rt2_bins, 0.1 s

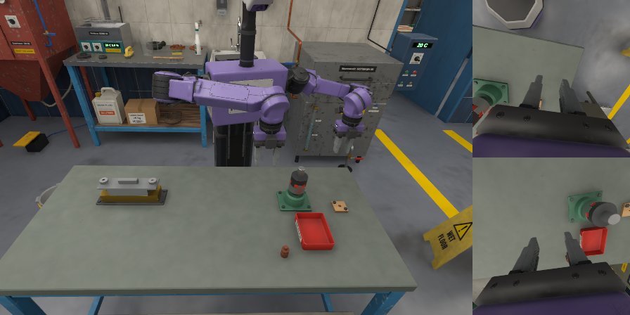R 504 -66 212, 0 0 -100, 22 98 0, 50. L 425 300 147, 0 0 -100, 25 97 0, 34. Base. Camera 1123 -362 722, -77 24 -59, 27 96 3

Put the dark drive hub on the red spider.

1 128 128 128 128 128 128 120 128 128 128 128 128 128 161 128 128 128
